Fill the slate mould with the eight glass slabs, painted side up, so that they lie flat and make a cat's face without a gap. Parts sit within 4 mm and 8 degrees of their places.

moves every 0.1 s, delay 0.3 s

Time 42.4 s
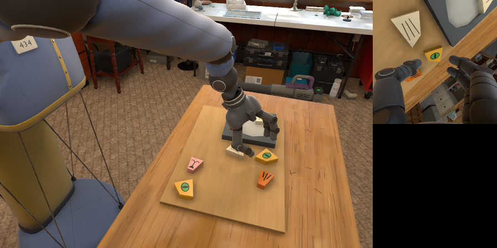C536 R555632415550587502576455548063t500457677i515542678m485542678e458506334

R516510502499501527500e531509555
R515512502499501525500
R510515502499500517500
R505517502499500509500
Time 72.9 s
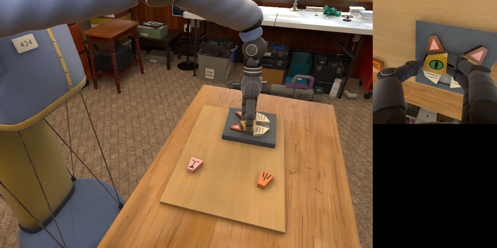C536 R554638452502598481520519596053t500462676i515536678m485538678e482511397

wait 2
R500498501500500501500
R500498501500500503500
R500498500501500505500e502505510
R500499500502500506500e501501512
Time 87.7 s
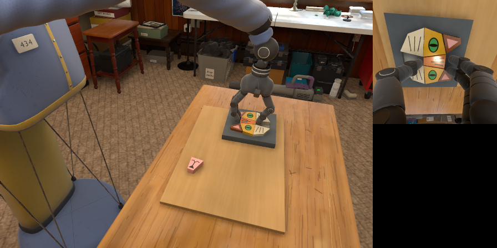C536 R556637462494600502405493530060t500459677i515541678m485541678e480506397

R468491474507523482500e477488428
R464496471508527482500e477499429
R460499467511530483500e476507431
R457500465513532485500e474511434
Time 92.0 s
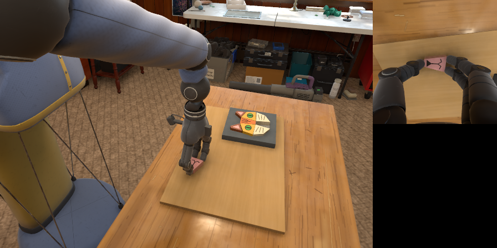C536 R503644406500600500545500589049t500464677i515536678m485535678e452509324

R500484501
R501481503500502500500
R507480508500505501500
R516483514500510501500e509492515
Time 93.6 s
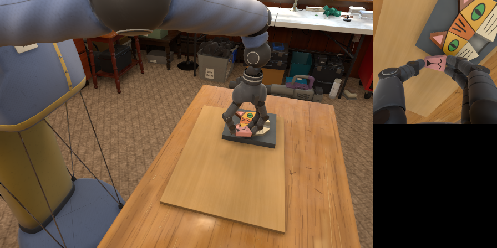C536 R546634438497600501598503522048t500465676i515535678m485535678e477515367

R524499517499514500500
R512499509499507500500
hold
R500498500500500499500
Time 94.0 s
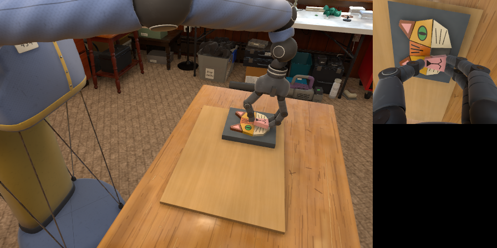C536 R568635454491600502597509477048t500465676i515535678m485535678e484522396

hold
R499499501500500499500
R499499501
hold
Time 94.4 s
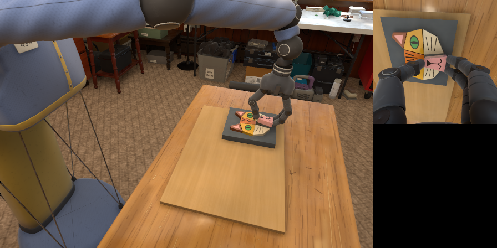C536 R571635456491600502595509471048t500465676i515535678m485535678e484523403

hold
hold
hold
R499499499
hold
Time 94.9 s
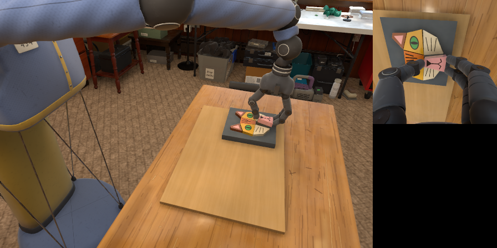C536 R571635456492600502595509471048t500465676i515535678m485535678e484523402

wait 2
R498499501
R497501501500501500500
R497503500
R498504500
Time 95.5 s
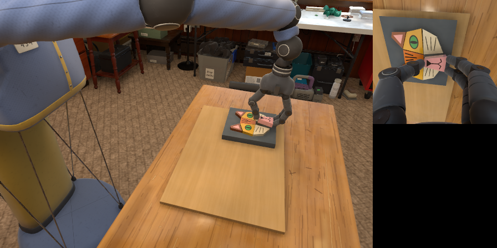C536 R571636456492600502595509471048t500465676i515535678m485535678e484523402

R499504500
R499504501
R497503502
R495502502
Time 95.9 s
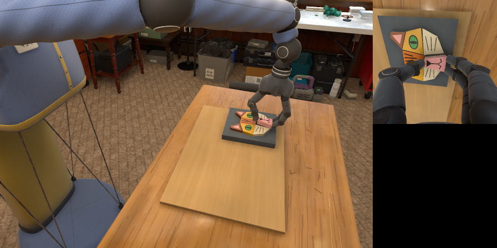C536 R571637456492600502595509470048t500465676i515535678m485535678e484524401

R496501502
R498501501
hold
hold
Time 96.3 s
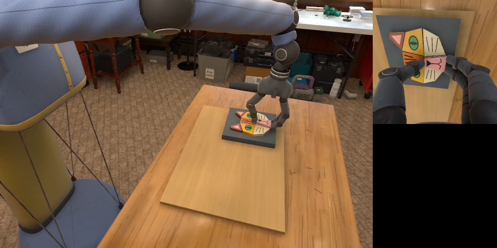C536 R570639456492600502595509470048t500465676i515535678m485535678e485525400

R499499500
hold
Rt500507498i500494498m500494499
Rt500502500i500498500m500498500
Rt500499500i500501500m500501500
Rt500498500i500502500m500502500
Rt500497500i500503500m500503500
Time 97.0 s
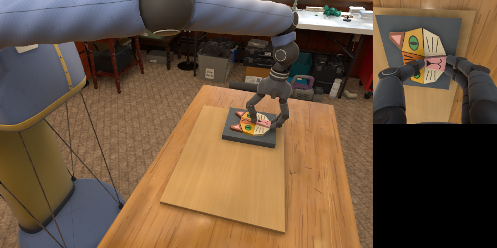C536 R570640456492600503595509470048t500465676i515535678m485535678e485526400

hold
hold
hold
R499498501500499499500t500499500
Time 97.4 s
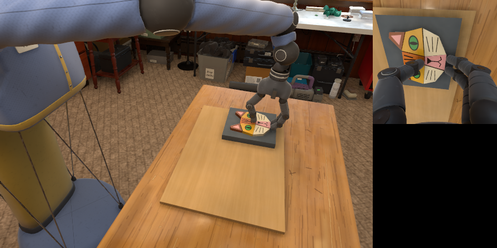C536 R570640456492600502595509470052t500463677i515537678m485537678e485526400

R499495501498499495500
R498490501497500492500t500496500i500504500m500504500
R497482501498500493500t500488500i500512500m500512500
R496475500500500495500t500483500i500517500m500517500
R492471501502498494500e493479475
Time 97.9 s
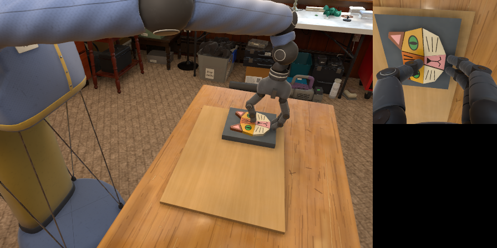C536 R570639456494600501596506471055t500461677i515538678m485538678e484525398

R484471500502496491500
R474472500502494487500
R467475499503492485500i500501500
R461480499503490483500
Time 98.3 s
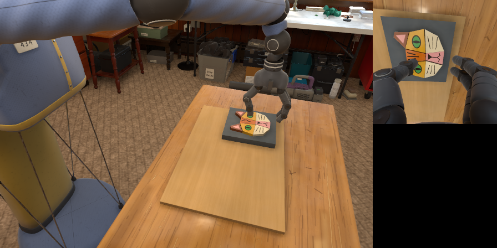C536 R569630456504600501596496472084t500446677i515553678m485553678e482517389

R457486499502489482500e478488445
R458492501501490482500e480491455
R464497501501492483500e484497464
R475501501501494487500
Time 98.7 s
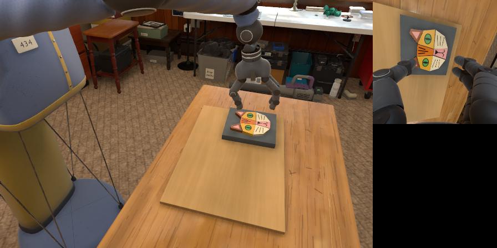C536 R557620456526597505595476482090t500443677i515555678m485555678e475508366

R487501501501497492500
R494500501501499496500
hold
hold
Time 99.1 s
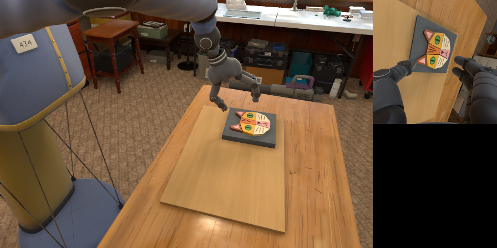C536 R543618456548587511588453493090t500443677i515555678m485555678e468505351

hold
hold
hold
R500499502
hold
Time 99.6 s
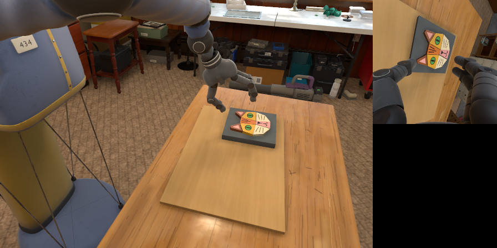C536 R541618456551585512586450493090t500443677i515555678m485555678e467505349

hold
hold
hold
hold
hold
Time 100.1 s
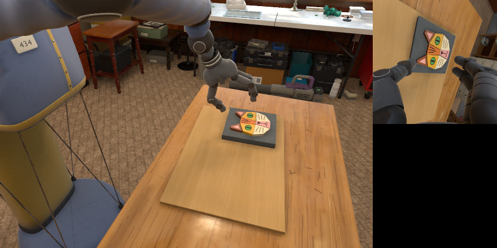C536 R541618456551585512586450493090t500443677i515555678m485555678e467506349

hold
hold
hold
hold
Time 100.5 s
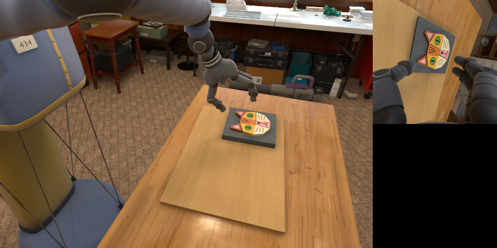C536 R541618456551585512586450493090t500443677i515555678m485555678e467506349

hold
hold
hold
hold
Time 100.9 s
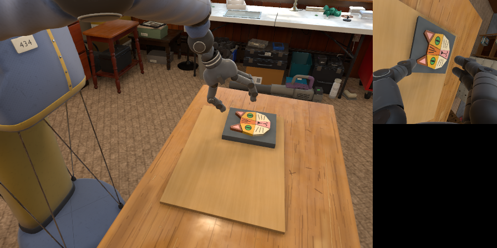C536 R541618456551585512586450493090t500443677i515555678m485555678e467506349

done
